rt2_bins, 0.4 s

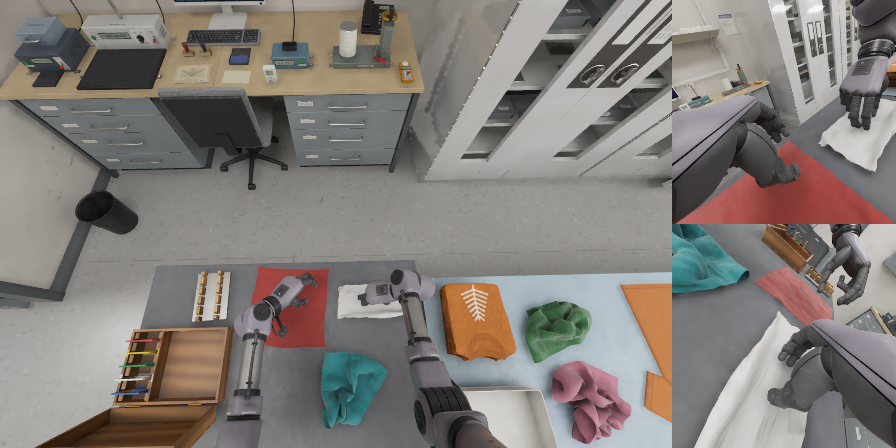R 346 -142 818, 0 1 -100, 1 100 1, 43, tips 15 18 124, 23 76 125, 5 76 125, -11 40 66, -27 37 59. L 374 82 890, 8 -47 -88, -86 42 -30, 43, tips 15 -18 124, 23 -76 125, 5 -76 125, -11 -40 66, -27 -37 59. Base. Camera 220 -2 1777, 41 -1 -91, -3 -100 0

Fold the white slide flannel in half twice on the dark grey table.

0 128 128 125 127 128 128 145 128 130 128 128 127 128 128 127 128 128 128 128 128 128 128 128 128 128 128 128 128 141 128 128 128 128 128 128 128 128 128 128 128 128 128 128 128 128 128 128
